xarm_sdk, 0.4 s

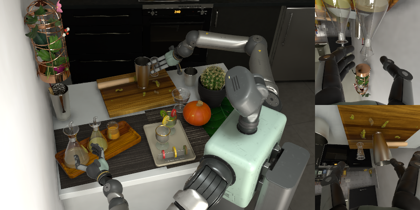R 692 -476 231, 61 -23 -76, 41 91 5, 112, tips 0 -66 145, 23 103 129, 0 64 147, -23 102 129. L 648 202 171, 94 -35 -5, 35 94 0, 63, tips 0 41 145, 23 -40 146, 0 -39 146, -23 -39 146. Base. Camera -203 923 1403, 42 -62 -66, -82 -57 2
right.set_servo_cartesian([691.6, -476.4, 230.8, 176.1, 40.4, 153.2])
right.set_gripper_position(756)
right.move_thumb(0.0, -66.1, 145.4)
right.move_index(23.0, 102.6, 129.2)
right.move_middle(0.0, 63.8, 147.0)
right.move_ring(-23.0, 102.4, 129.4)
left.set_servo_cartesian([648.0, 201.9, 171.1, -178.0, 87.2, 161.7])
left.set_gripper_position(422)
left.move_thumb(0.0, 40.9, 144.9)
left.move_index(23.0, -39.8, 146.4)
left.move_middle(0.0, -39.4, 146.0)
left.move_ring(-23.0, -39.1, 146.2)
base.move(0.0, 0.0, 0.0)

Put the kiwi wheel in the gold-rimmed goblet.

right.set_servo_cartesian([648.1, -404.4, 233.3, 176.3, 33.1, 151.5])
right.set_gripper_position(574)
right.move_thumb(0.0, -54.9, 145.1)
right.move_index(23.0, 102.7, 129.3)
right.move_middle(0.0, 46.3, 146.4)
right.move_ring(-23.0, 102.4, 129.5)
left.set_servo_cartesian([648.0, 202.2, 170.9, -178.2, 87.1, 161.6])
left.set_gripper_position(424)
left.move_thumb(0.0, 40.7, 144.6)
left.move_index(23.0, -39.6, 146.4)
left.move_middle(0.0, -39.8, 146.0)
left.move_ring(-23.0, -38.8, 146.2)
